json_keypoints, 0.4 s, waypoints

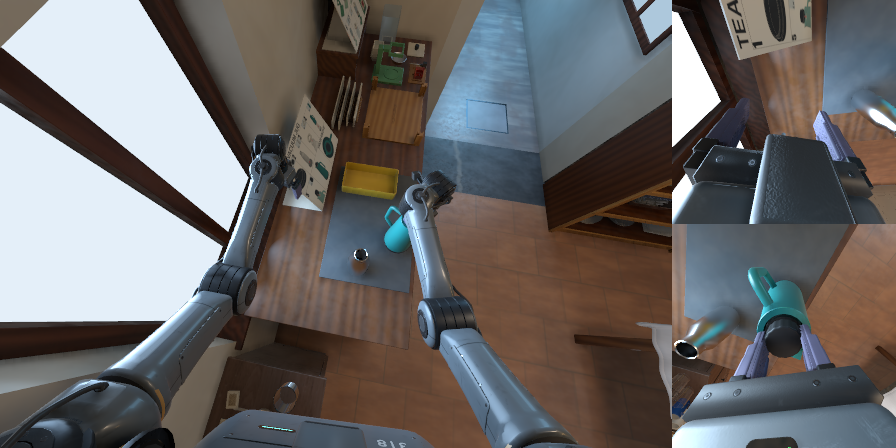R 567 -223 1119, 0 0 -100, 53 -85 0, 45. L 613 224 1155, 0 0 -100, -39 -92 0, 94. Base. Camera 216 6 1893, 36 4 -93, 11 -99 0
{"right": {"points": [567.3, -223.9, 1239.4, 550.0, -195.7, 1119.6, 584.4, -251.1, 1119.3]}, "left": {"points": [613.3, 224.3, 1274.8, 591.3, 171.7, 1154.8, 635.4, 276.8, 1154.7]}, "base": [0.0, 0.0, 0.000]}

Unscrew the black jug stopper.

{"right": {"points": [564.8, -223.6, 1233.3, 547.8, -201.9, 1113.2, 581.5, -246.1, 1113.3]}, "left": {"points": [613.4, 224.1, 1274.8, 591.4, 171.4, 1154.8, 635.5, 276.6, 1154.7]}}
